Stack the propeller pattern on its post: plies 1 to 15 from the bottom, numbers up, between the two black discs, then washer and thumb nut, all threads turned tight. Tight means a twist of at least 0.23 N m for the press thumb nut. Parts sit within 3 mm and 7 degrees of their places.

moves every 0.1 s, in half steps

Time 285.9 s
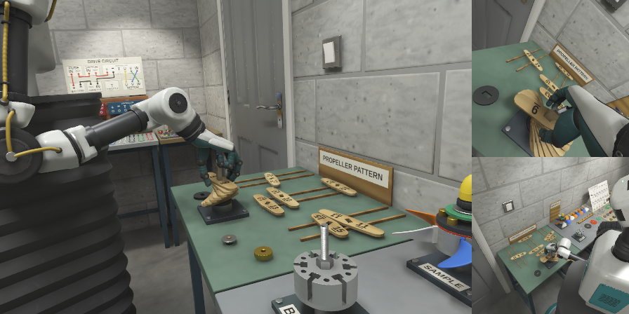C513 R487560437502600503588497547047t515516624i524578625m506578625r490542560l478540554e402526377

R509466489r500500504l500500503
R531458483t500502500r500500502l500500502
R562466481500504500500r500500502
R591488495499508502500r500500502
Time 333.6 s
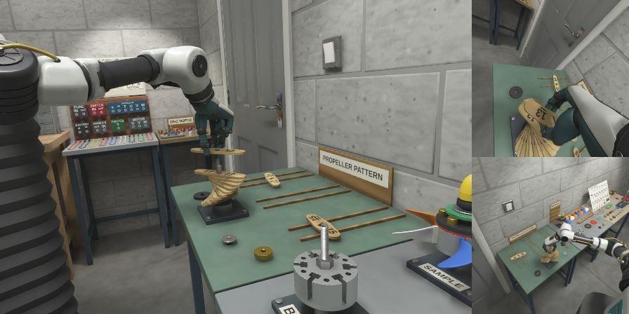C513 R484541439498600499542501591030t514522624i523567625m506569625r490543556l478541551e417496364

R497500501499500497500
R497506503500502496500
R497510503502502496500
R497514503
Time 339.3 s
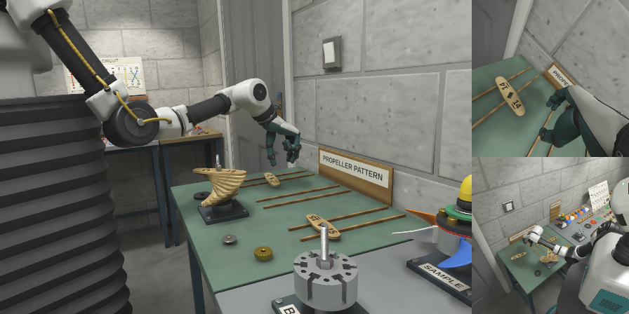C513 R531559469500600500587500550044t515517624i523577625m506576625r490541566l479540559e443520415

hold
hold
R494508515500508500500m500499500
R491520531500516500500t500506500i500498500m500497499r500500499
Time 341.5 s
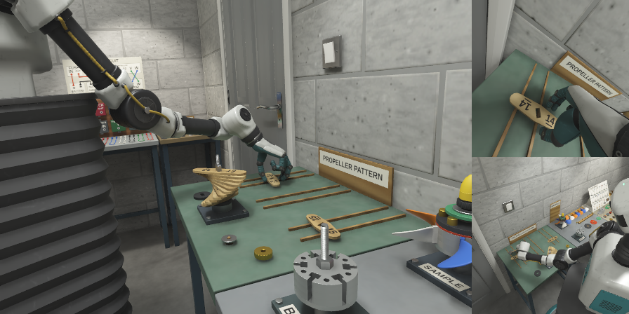C513 R526578490500600500599500512041t515519624i523575625m506575625r490540566l479540559e440513438

R498508499
Rt500504500i500496500m500496500
R496502500
Rt500504500i500496500m500496500
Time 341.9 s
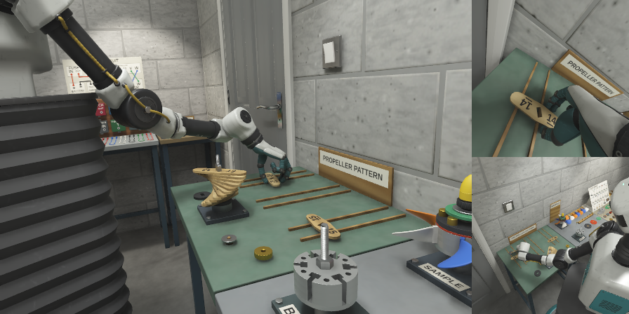C513 R527579489500600500599500512036t515521624i523572625m506572625r490540566l479540559e440513438

Rt500504500i500496500m500496500
Rm500496500
Rt500499500i500501500m500496500
Rm500496500
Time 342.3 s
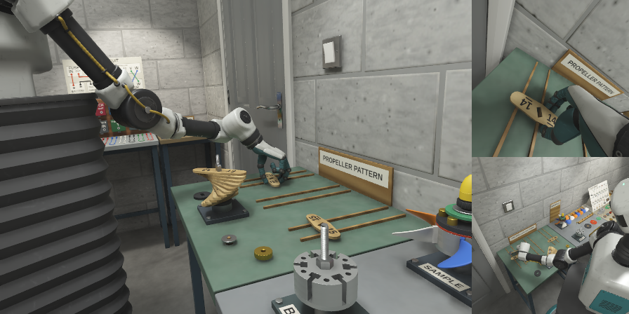C513 R526580489500600500599500512032t515522624i523570625m506568625r490540566l479540559e440513438

R498494499t500505500i500498500m500499500r500500499
R498476495500496500500t501514498i500493499m500497499r500500497l500500498
R499456487500490500500t501521495i499490498m500494497
R499440467500480500500i499490498m500492497r500500497l501500497
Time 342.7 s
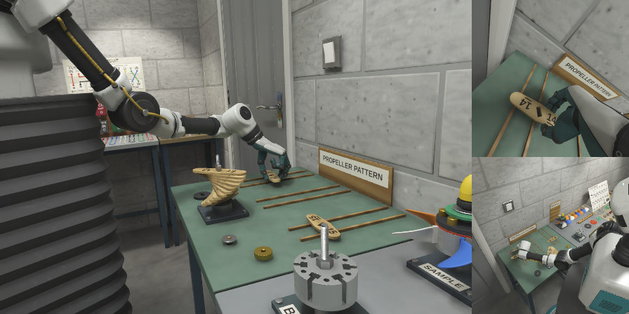C513 R526575488500600500599500516029t515525624i524569625m506568625r490540564l478540557e439515437

R497432445500470500500t502520494i499489497m499490496r500500497
R493434428500464500500t502519495r500500497l501501498
R492440421500462500500i499488497r500500497l500500498
R492444416500460500500m500490497r500500497l500500498
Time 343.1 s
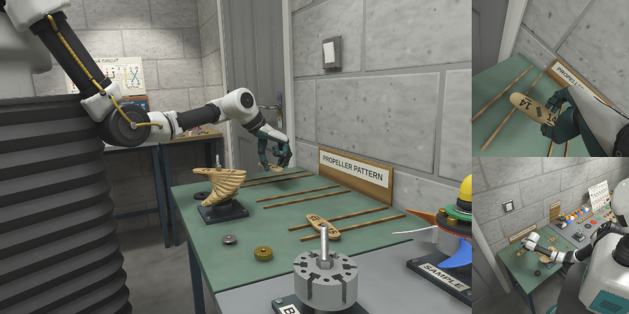C513 R526565476500600500593500536028t515525624i524569625m506567625r490540561l479540555e436521423

R489444413501460498500
R487444412499462497500r500501497l500501498
R483448415498464499500
R486456429500468500500
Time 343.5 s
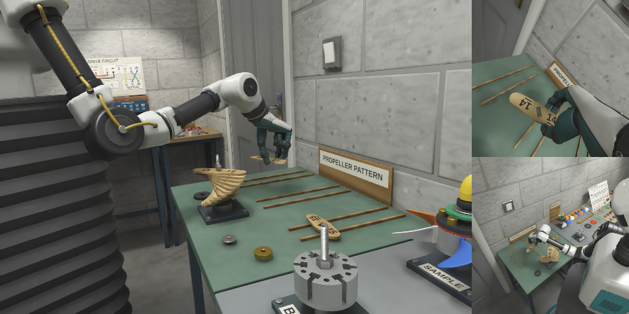C513 R524555459502600500581499558028t515525624i524569625m506567625r490541558l479541553e439523400

R488466445499476502500i498489498r499501499l500501498
R493480471499486502500
hold
Ri499489497r500501499
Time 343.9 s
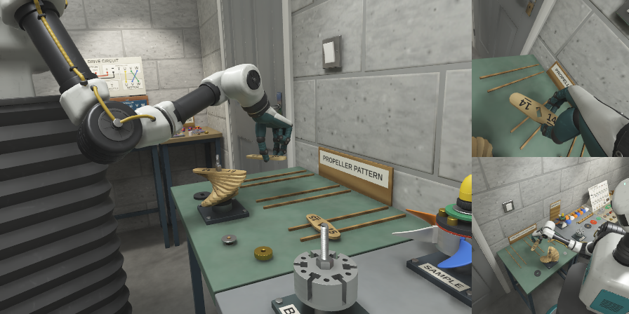C513 R522551452501600500574499568028t515525624i523569626m506567625r490542557l478542551e443521388

R499498502
hold
B496500503
B483500511
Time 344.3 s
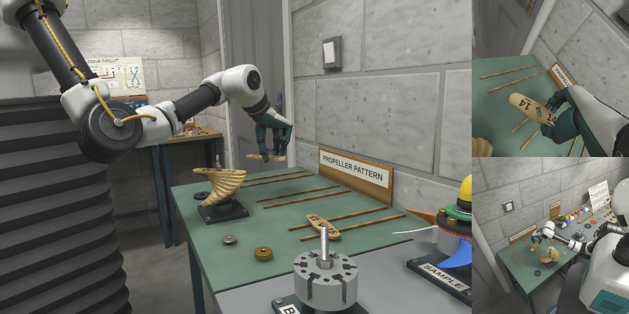C513 R522551452501600499573500568028t515525624i524568626m506567625r490543556l478542551e442520388

B467499523
B454499531
B450499534
B456500529
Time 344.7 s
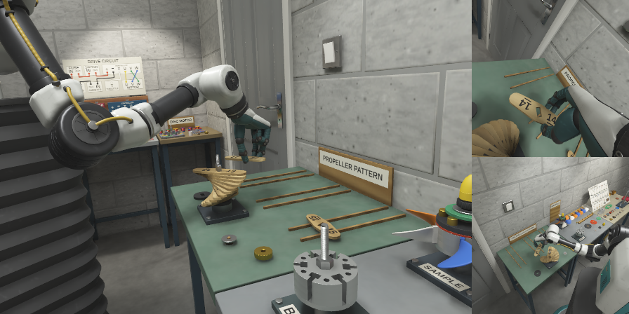C513 R508551451501600500568499573028t515525624i524568626m506567625r490543556l478542551e434520380

B470500520
hold
hold
hold
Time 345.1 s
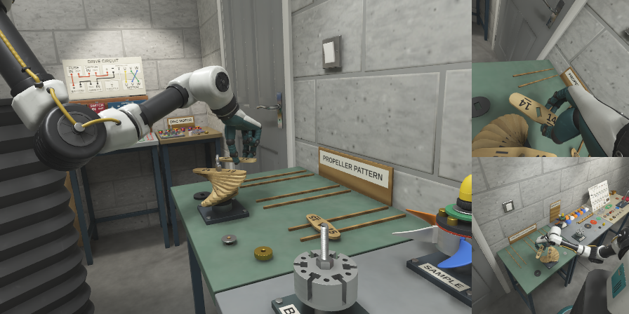C513 R503551451501600500566500575028t515525624i524568626m506567625r490542556l478542551e431520380

hold
hold
Rt503520494r500501500
hold
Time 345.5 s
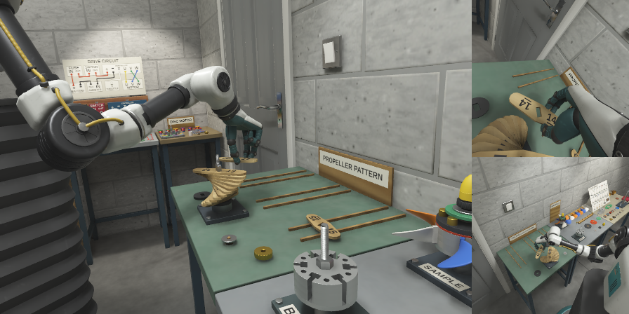C513 R503551451501600500566499575028t515525624i524568626m506567625r490543556l478542551e431521378

hold
hold
hold
hold
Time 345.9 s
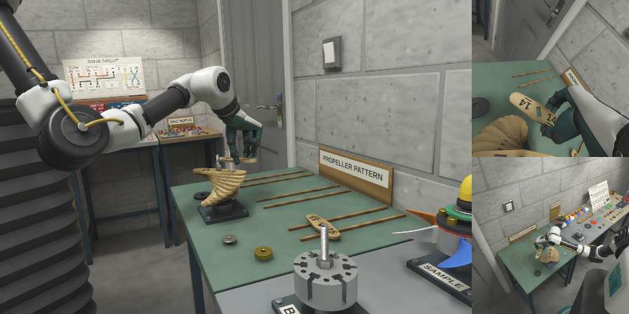C513 R503551451501600500566500575028t516525624i524569626m506567625r490543556l478542551e431520379

R490478487500494500500
R483458473502486501500
R476444464504474502500
R475446461505464504500
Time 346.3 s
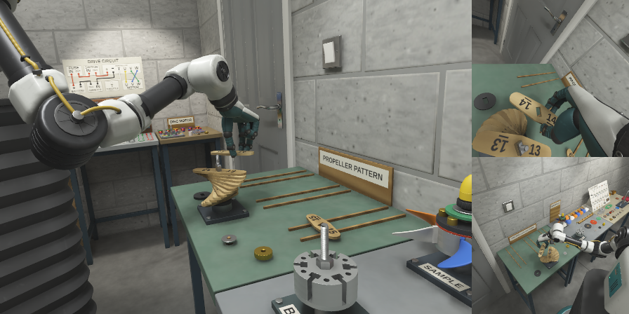C513 R501545447501600501559499581028t516525624i524569626m506567625r490543556l478542551e435517369

R473456461504458506500
R473472461504460506500
R472490462504466506500
R475502466502474505500
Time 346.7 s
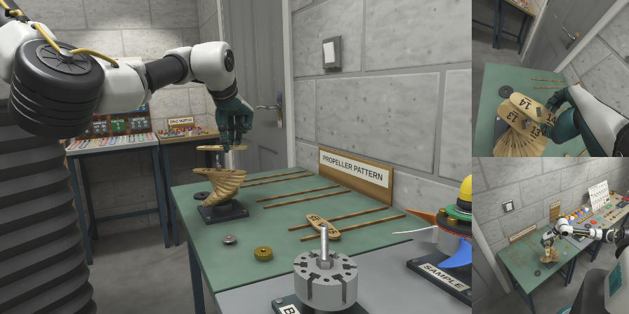C513 R495540438496600503534498594028t516525624i524569626m506567625r490543556l478542551e444501349

R481504477501484503500
R491502490
hold
hold
hold
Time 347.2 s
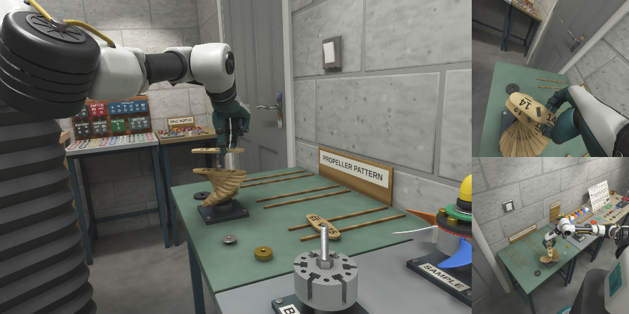C513 R493541436496600503530498595028t516525624i524569626m506567625r490543556l478542551e447494344

R497500501502500501500
R496502500503500499500
R496506498
R496506500
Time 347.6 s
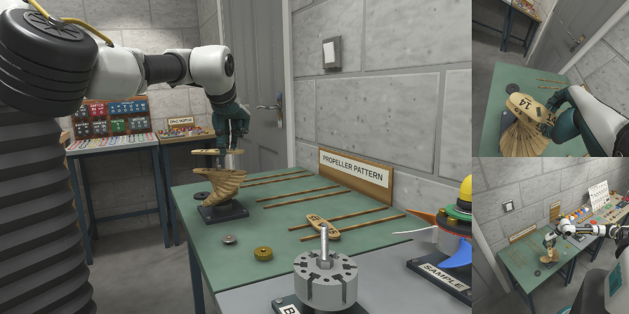C513 R493542436496600504530497595028t516525624i524569626m506567625r490543556l478542551e446493343

R497510501
R498512504
R499522502
R498530504
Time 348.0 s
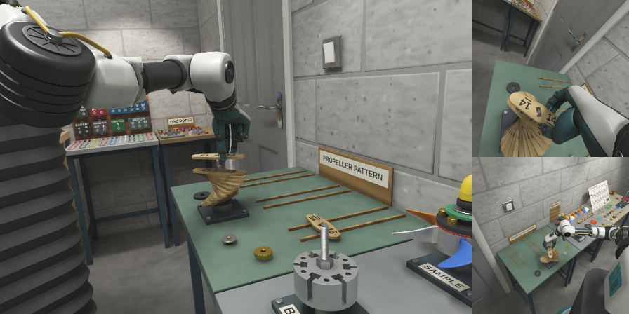C513 R493545436496600505530497595028t516525624i524569626m506567625r490543556l478542551e444497344

R497530501
R497524501
R497518501
R499518502
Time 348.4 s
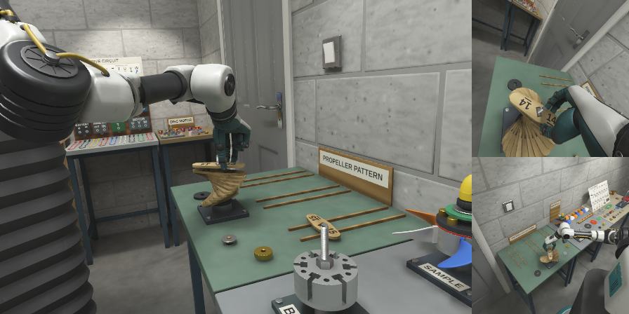C513 R493550436496600504530497595028t516525624i524569626m506567625r490543556l478542551e441501346

R499514502
R499508502t501515496i499491498m500494498
Rt500505499i500497499m500498499
Rt500499500i500501500m500501500
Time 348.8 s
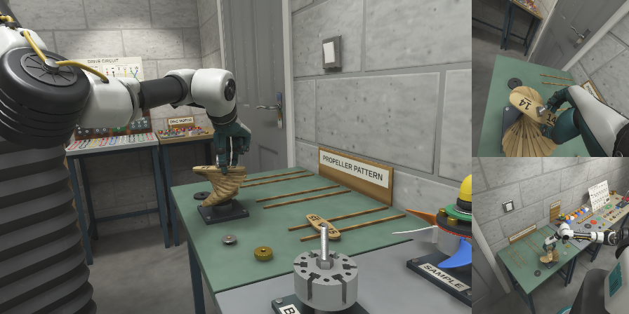C513 R493552436496600504530497595030t515524624i524569626m507568625r490543556l478542551e440503347

R499496502t500497500i500503500m500503500
Rt500495500i500505500m500505500
Rt500494500i500506500m500507500r500498503l500499504
R497498501t500497500i500504500m500505500r500499503l500499503
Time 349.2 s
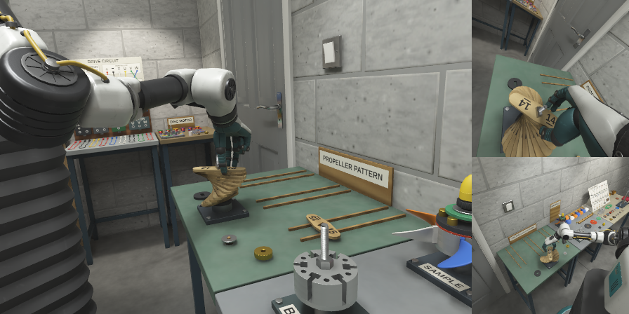C513 R493552436496600504530497595039t515519624i524574626m507573625r490543557l478541551e440503347

Rr500498507l501498506
R504494500500504500500t500498500i500502500m500503500r500500504l500500503
R517486496500510500500r500500504l500500503
R537480485498522499500r500500502l500500502
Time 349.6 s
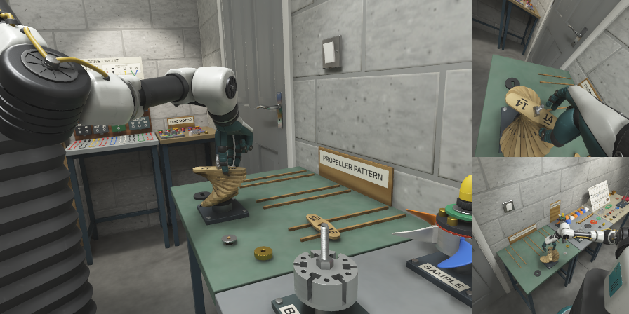C513 R495551435496600505534497594046t515517624i524577626m507577625r490542563l478540557e441502347

R560478475498532499500r500500502
R575486466498540499500
R579498461499542497500r500499501l501500501
R576512458497544497500r500499501
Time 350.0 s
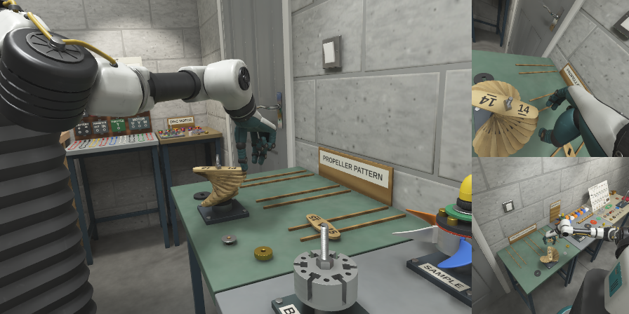C513 R510549428498600504557498582046t515516624i524577626m507578625r490541565l479540559e444498346

R572524458496544498500
R568534457496544498500r500500501l500499501
R566544456496544498500r500500501
R565552453496544498500
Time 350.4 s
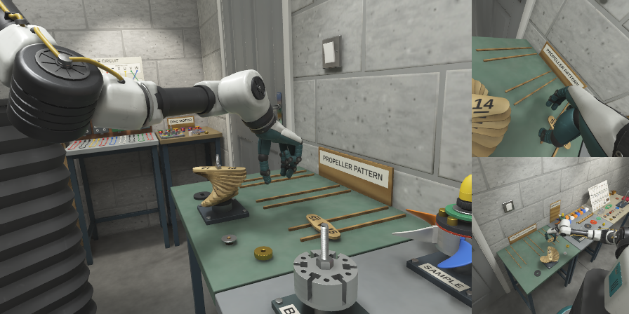C513 R522555421499600503576499565046t515516624i524577626m507578625r490541566l479539560e444502350

R565562453496544498500
R567566450496544498500
R571570449496544498500
R564564455496540498500
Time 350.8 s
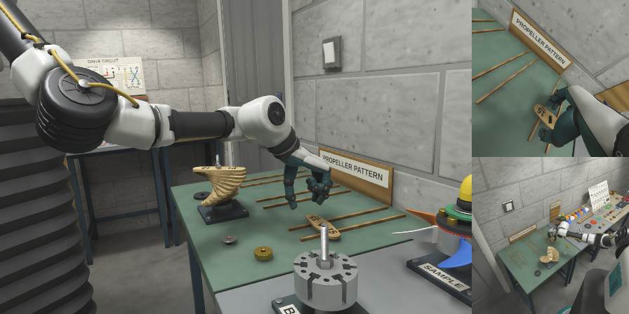C513 R537570409500600501593500537046t515516624i524577626m507578625r490540566l479539560e443508361

R548550468498532499500
R530532480498522499500
hold
R501502498
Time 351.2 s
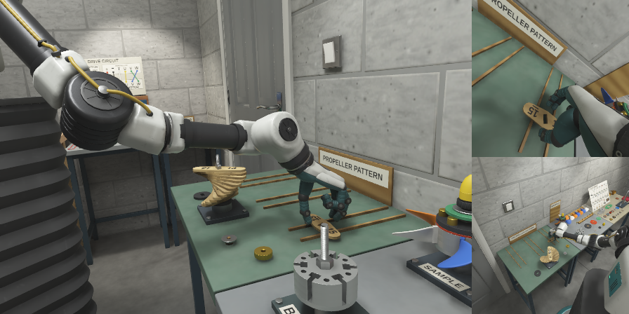C513 R543576406499600501597500524046t515516624i524577626m507578625r490540566l479539560e446510371

hold
hold
hold
R497502501
R498508499
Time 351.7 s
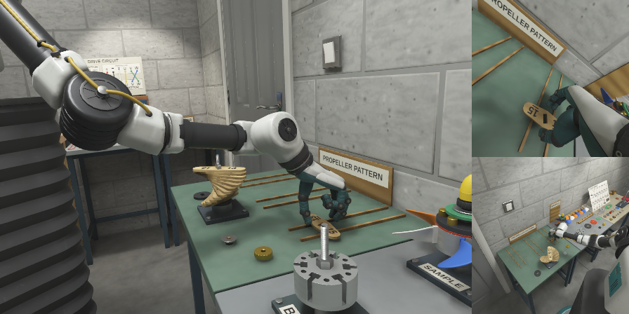C513 R543576406500600500597500524046t515516624i524577626m507578625r490540566l479539560e446510371

R498512499
R497510501
R497508501
R497504501t500505500i500494500m500495500
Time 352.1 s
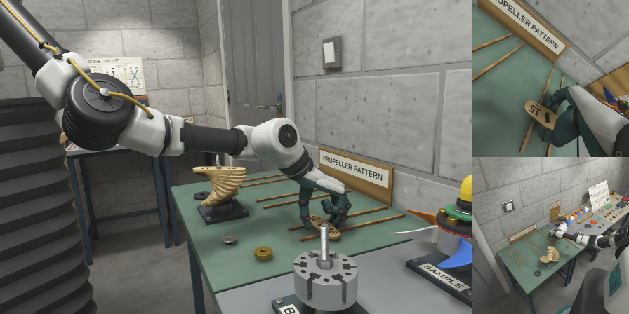C513 R543579406500600500597500525046t515516624i524577626m507578625r490540566l479539560e446510373

R497502501
R497500501t500505500i500494500m500495500
Rt500504500i500494500m500495500
Rt500504500i500494500m500495500
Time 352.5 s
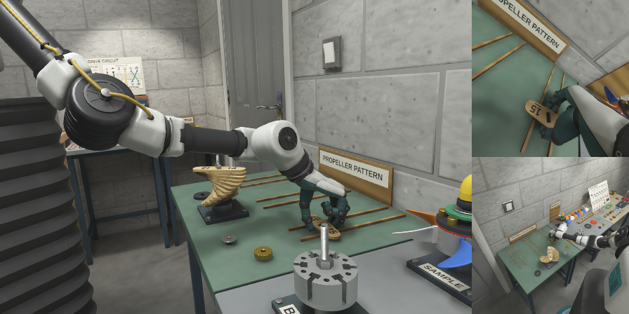C513 R543580406500600500597500525035t515521624i524571626m507572625r490540566l479539560e446510374

Rt500499500i499499500m500495500
Rt500505499i499497499m500499499
Rt501512497i499494498m499497498r500500497l500501498
Rt501519496i499491498m499495498l501500497
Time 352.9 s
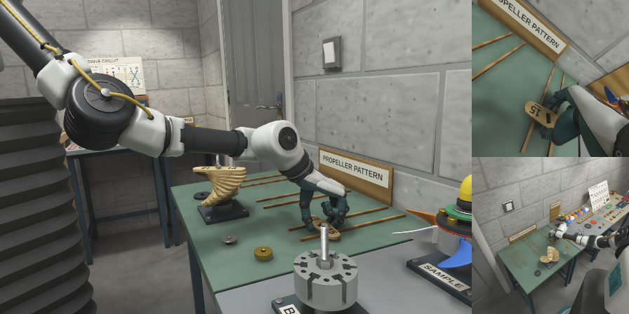C513 R543580406500600500597500525033t515521624i524569626m506570625r490540566l478539559e446510374

Ri499491498m500493498r500500497l501501497
Rt502518496i499490498m500492498r500500497l501501497
Rt502517496r500500497
Rr500500497l500500498
